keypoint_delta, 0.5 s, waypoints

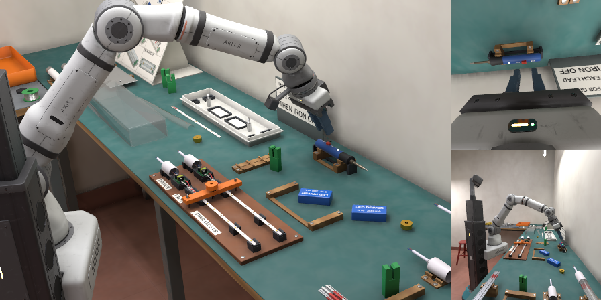R 181 671 1479, 36 91 21, -49 -1 87, 24. Base. Camera 761, -4 43 90, 100 8 0

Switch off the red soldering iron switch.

R501525501501499500500499499 B500500500
